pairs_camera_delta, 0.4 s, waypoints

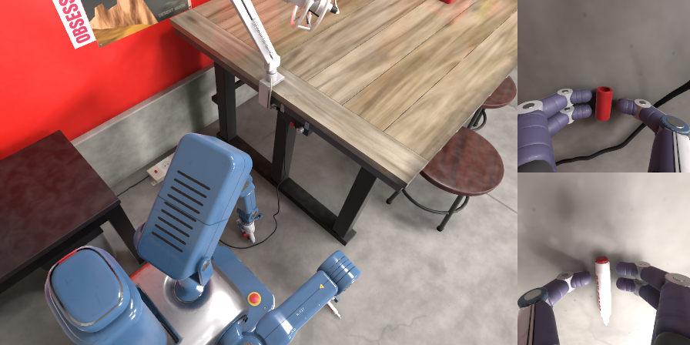R 284 545 1452, -3 58 81, 80 -47 37, 31, tips 0 -25 130, 12 23 131, -12 24 130. L -57 297 1618, -4 58 81, 50 72 -49, 31, tips 0 25 130, 12 -23 131, -12 -23 130. Camera 1491, 3 -58 -81

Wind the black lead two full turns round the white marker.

R: position x=+0 y=+0 z=+1 grip=+1 thumb thumb_x=+0 thumb_y=+0 thumb_z=+0 index index_x=+0 index_y=+0 index_z=+0 middle middle_x=+0 middle_y=+1 middle_z=+0 | L: position x=+0 y=+1 z=+1 grip=-1 thumb thumb_x=+0 thumb_y=+0 thumb_z=+0 index index_x=+0 index_y=+0 index_z=+0 middle middle_x=+0 middle_y=+0 middle_z=+0
